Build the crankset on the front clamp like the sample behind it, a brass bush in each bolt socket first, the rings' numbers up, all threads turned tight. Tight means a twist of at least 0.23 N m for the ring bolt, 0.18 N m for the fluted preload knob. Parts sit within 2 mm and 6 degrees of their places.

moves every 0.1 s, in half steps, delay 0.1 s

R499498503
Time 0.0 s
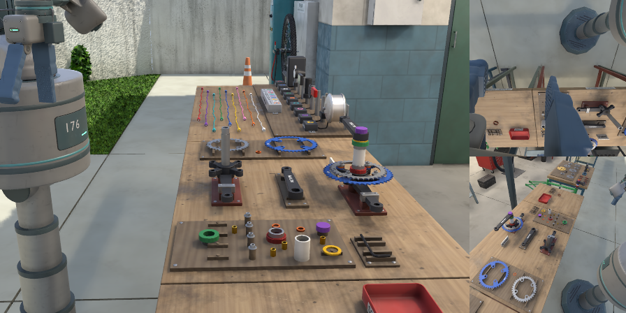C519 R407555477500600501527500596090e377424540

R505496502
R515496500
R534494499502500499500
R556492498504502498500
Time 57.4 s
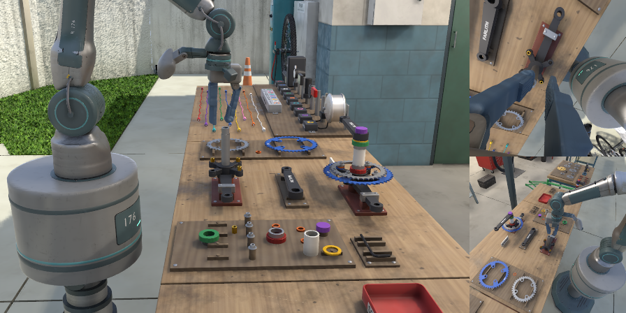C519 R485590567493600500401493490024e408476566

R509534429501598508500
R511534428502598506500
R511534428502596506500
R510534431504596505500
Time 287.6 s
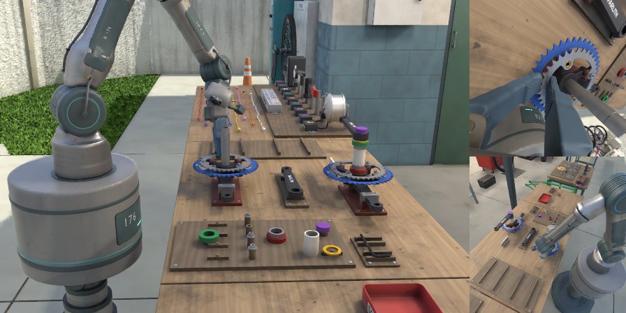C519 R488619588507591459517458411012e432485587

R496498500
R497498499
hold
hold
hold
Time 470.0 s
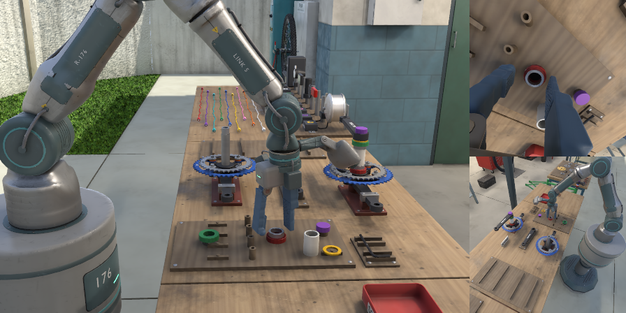C519 R524629492506600503593493537056e454495493

R497520499
R497516499
R497510499
hold
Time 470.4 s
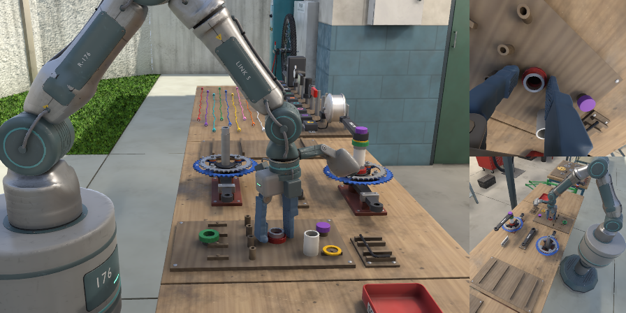C519 R524633492506600503593494537051e457497493

hold
R497498499500500500486
hold
hold
hold
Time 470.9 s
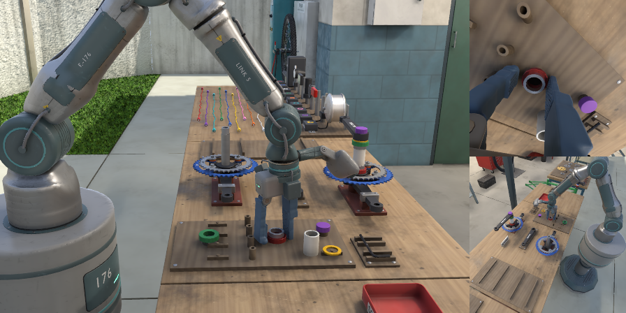C519 R524634492506600503593494537050e457497493

hold
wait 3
R497486499
R497474499
R497456499
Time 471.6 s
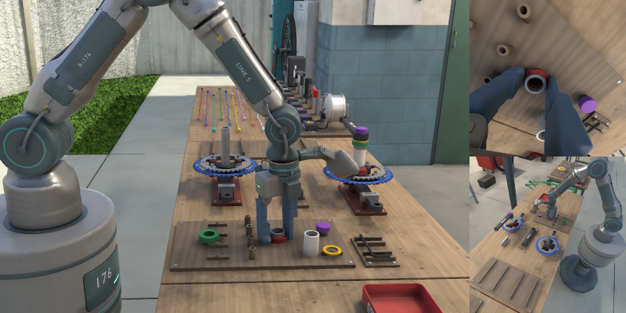C519 R524633492506600503593494537042e457497493

R497446503
R491454519500502500500
R484466539500504500500
R473464570500508500500
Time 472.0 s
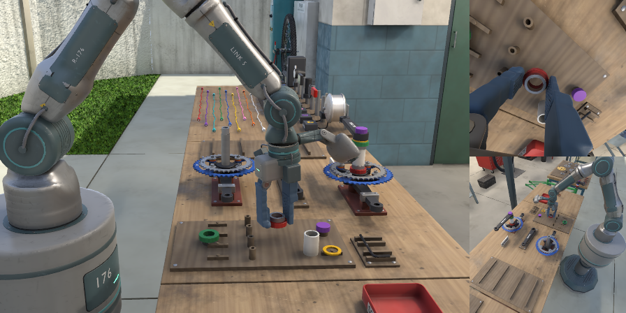C519 R524624494506600503593493536042e451493493

R466454594500512500500
R458448608500512500500
R457448611501512502500
R458448608503514501500
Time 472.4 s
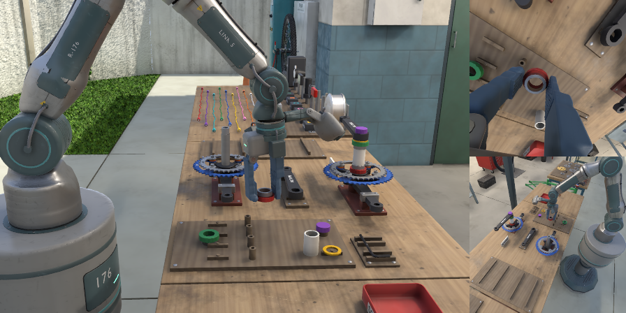C519 R519617509507600501595493530042e442488501

R458448608503514501500
R458446608503512501500
R459446610503512501500
R459446610503514501500
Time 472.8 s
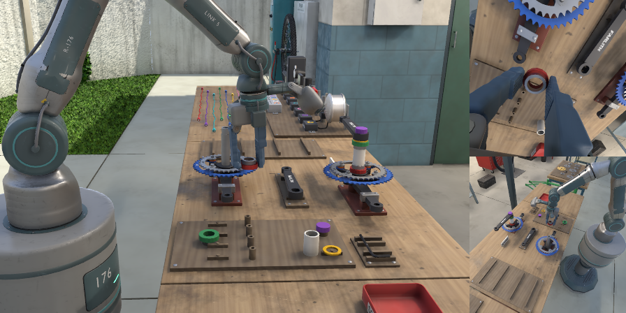C519 R511606532507600501598493521042e433484509

R458448608501514502500
R460448606501512502500
R462452602502512499500
R467460587502510499500
